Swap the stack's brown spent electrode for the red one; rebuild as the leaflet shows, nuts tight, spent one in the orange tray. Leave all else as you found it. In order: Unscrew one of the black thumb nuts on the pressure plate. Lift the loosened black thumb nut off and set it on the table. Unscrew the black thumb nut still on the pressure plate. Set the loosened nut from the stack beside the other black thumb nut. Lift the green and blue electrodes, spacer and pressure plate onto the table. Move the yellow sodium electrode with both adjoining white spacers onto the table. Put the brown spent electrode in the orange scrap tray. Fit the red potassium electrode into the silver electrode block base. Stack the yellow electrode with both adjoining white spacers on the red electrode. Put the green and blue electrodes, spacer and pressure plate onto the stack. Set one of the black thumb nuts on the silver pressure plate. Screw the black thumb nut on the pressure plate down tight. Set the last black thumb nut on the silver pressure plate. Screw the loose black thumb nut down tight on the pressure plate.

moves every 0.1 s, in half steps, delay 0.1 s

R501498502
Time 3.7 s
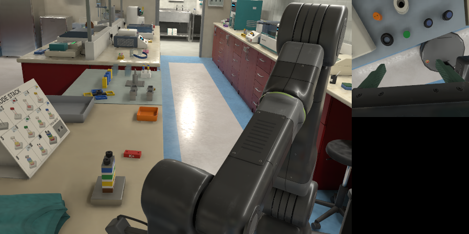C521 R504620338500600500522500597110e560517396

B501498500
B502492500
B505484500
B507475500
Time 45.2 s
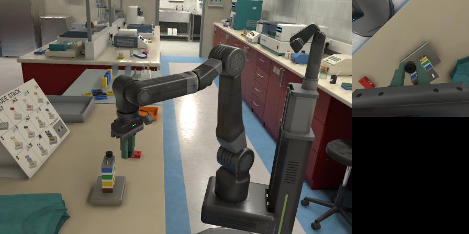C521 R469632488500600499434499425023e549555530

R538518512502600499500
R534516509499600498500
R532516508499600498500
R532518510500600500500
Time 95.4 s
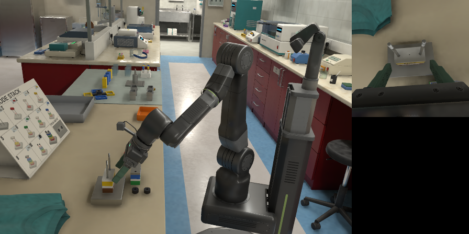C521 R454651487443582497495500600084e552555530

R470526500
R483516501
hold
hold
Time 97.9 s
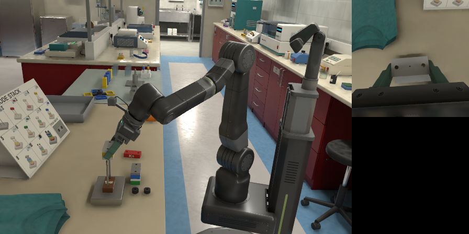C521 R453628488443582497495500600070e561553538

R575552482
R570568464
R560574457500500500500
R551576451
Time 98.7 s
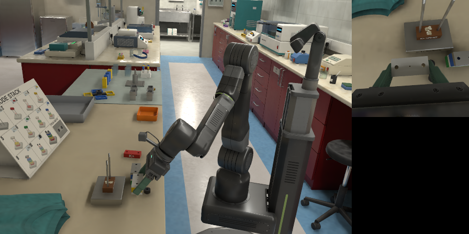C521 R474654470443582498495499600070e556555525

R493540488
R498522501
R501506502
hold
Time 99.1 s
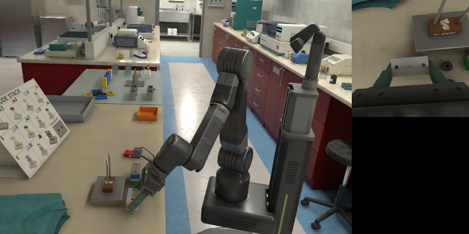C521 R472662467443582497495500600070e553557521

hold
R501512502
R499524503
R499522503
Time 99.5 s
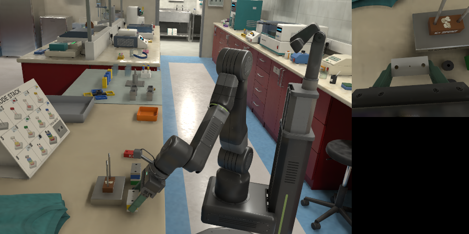C521 R472664467443582498495500600070e552557519

R501514502
R501508502
R501502502
hold
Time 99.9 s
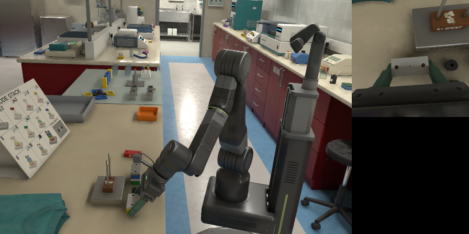C521 R472666467443582497495500600070e551558518

hold
R501500502500500500514
hold
hold
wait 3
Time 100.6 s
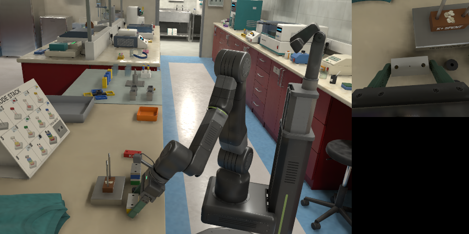C521 R472667467443582498495500600084e551558518

R505482502
R514452503
R509432516
R489430537
R466446560
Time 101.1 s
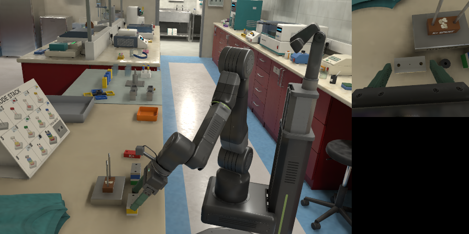C521 R473656469443582497495500600084e557555527

R450470577
R448486578
R457490563
R473494539
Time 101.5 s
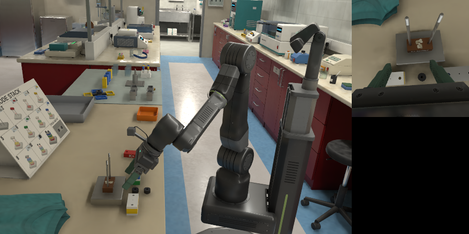C521 R463650484443582497495500600084e558554533

R490496517
hold
hold
hold
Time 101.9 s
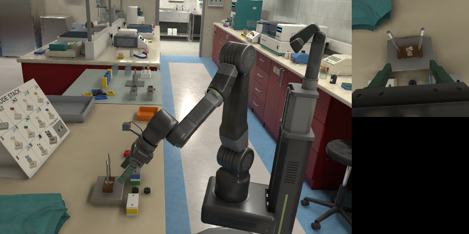C521 R461649487443582497495500600084e558554534

R485514500
R468526501
R461532499
R462532498
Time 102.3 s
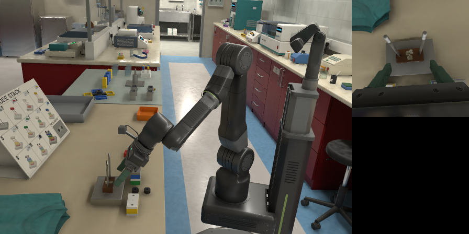C521 R455654487443582497495500600084e552555530

R465530499
R470526502
R483514501
hold
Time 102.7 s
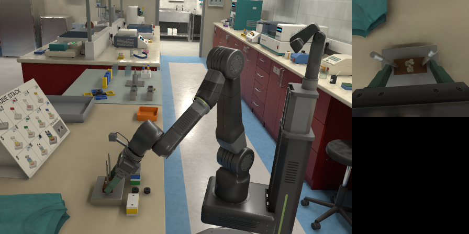C521 R449660487443582498495500600084e545557526

R501498502
hold
hold
hold
R501498502500500500494
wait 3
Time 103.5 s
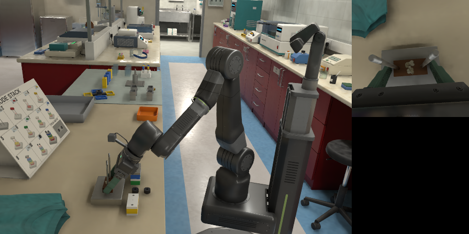C521 R449660487443582498495500600084e545557526

hold
R503500501498500501494
hold
R501498502500500500494
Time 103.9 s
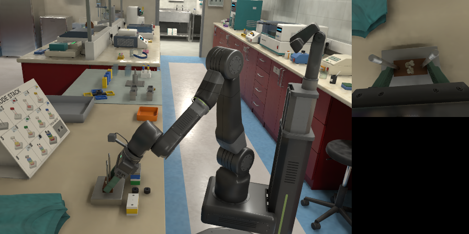C521 R449660487443582497495500600072e545557526

hold
R501498502500500500494
R501482502
R501454502
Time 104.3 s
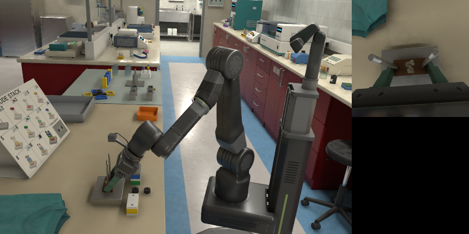C521 R449659487443582497495500600069e546557526

R503432501
R503426501
R501424502
R501426502
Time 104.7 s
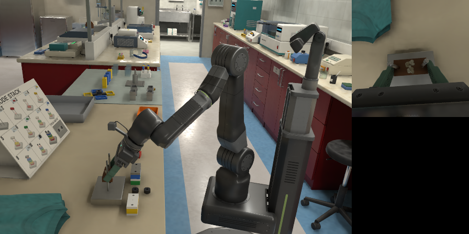C521 R449645487443582497495500600069e553555531

R501426502
R501426502
R503436518
R506458550
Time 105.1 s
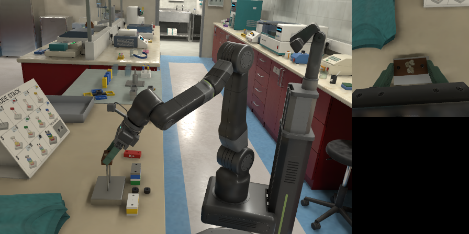C521 R449629487443582497495500600069e558553536

R508480581
R512498606
R513508620
R515510624500502500500
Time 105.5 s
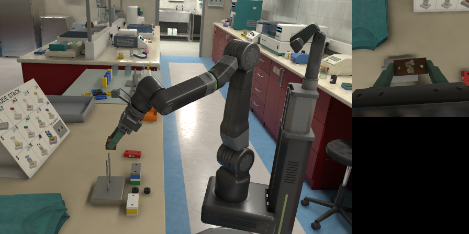C521 R451626506443582497495500600069e566552544

R514510622
R514512622
R512512623
R512512623503502501500
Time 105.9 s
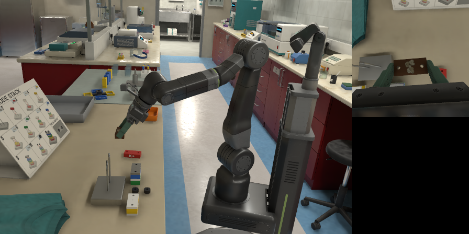C521 R454629533443582496495501600069e575552548

R512512623
R514512622502502499500
R512512623
R512512623
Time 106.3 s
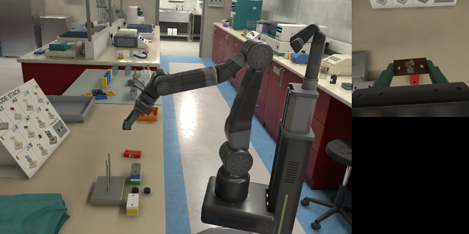C521 R457632559442582497496500600069e576552546

R512512623502502499500
R512512623
R512514623
R512514623500502500500
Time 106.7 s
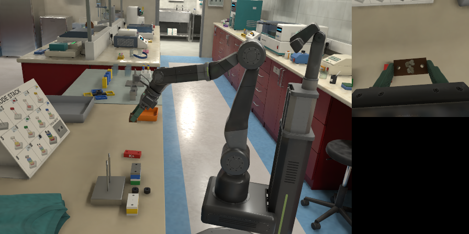C521 R460634585442582498496500600069e569552547

R512512623
R512512623
R512512621502502499500
R512512621
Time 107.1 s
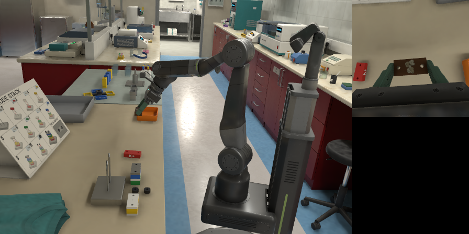C521 R462637612442582498497501600069e557553556

R513512620
R513512620500502500500
R513512620
R513512620
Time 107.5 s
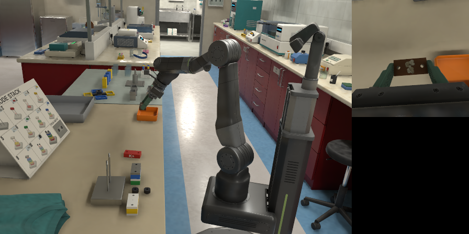C521 R465640639442582498498501600069e547557571

R515514618
R514520616502502499500
R511530593
R507544553
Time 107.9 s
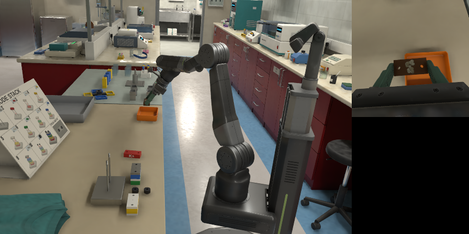C521 R468644665443582499498500600069e541565588

R504538520
R501518502
R501502497
hold
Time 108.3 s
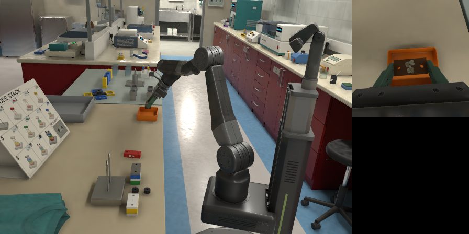C521 R468651669443582499499500600069e539567591

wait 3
R500496496
hold
R500498496
hold
